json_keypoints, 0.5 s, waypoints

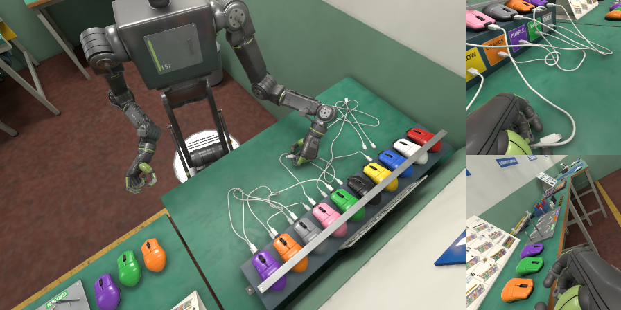R 408 -259 105, 92 16 -35, 17 -99 -1, 10, tips 17 29 107, 18 65 108, 6 43 74, -10 40 66, -22 39 59. L 437 317 2, -22 -45 -87, -91 42 1, 13, tips 18 -27 107, 17 -66 108, 6 -44 74, -10 -40 66, -21 -39 59. Base. Camera 790 -31 855, -47 13 -87, 35 94 -5
{"right": {"points": [297.3, -279.1, 147.2, 405.4, -244.7, 105.3, 410.5, -274.2, 105.0], "thumb": [17.5, 29.1, 106.6], "index": [17.6, 64.8, 107.7], "middle": [5.8, 43.2, 73.7], "ring": [-10.0, 39.8, 66.4], "little": [-21.5, 38.7, 59.5]}, "left": {"points": [462.7, 370.9, 105.8, 421.9, 323.5, 2.1, 451.4, 309.9, 1.7], "thumb": [17.6, -27.4, 106.5], "index": [17.5, -66.2, 107.8], "middle": [6.1, -43.6, 74.5], "ring": [-9.6, -40.1, 66.0], "little": [-21.4, -39.3, 59.5]}, "base": [0.0, 0.0, 0.000]}

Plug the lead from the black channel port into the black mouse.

{"right": {"points": [296.5, -279.3, 147.5, 404.6, -244.9, 105.6, 409.8, -274.6, 105.4], "thumb": [17.4, 28.5, 106.0], "index": [17.6, 64.4, 107.6], "middle": [5.7, 43.3, 73.9], "ring": [-10.0, 39.8, 66.5], "little": [-21.3, 38.8, 59.4]}, "left": {"points": [462.4, 369.6, 96.2, 424.0, 321.2, -7.5, 447.8, 310.0, -7.8], "thumb": [17.1, -32.4, 106.2], "index": [17.8, -62.0, 107.2], "middle": [6.1, -43.5, 73.8], "ring": [-9.7, -40.0, 65.5], "little": [-21.6, -38.6, 59.6]}, "base": [0.0, 0.1, 0.000]}
